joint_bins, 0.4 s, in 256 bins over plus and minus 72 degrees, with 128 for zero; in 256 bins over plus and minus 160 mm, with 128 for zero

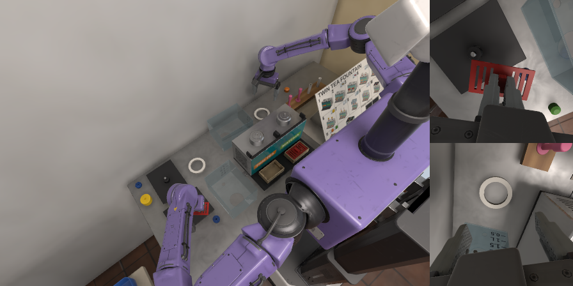R joints 102 31 56 76 -46 -78 124, 582 -195 162, -3 4 -100, -91 -42 1, 94. L joints 84 101 70 131 -86 -72 13, 342 375 124, 12 -9 -99, -63 -78 0, 11. Torso joints 784. Base. Camera 5 389 1004, 50 -23 -83, -58 -80 -13

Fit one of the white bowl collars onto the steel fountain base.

118 117 119 116 124 143 153 255 141 100 140 124 150 104 163 22 128 128 128 128
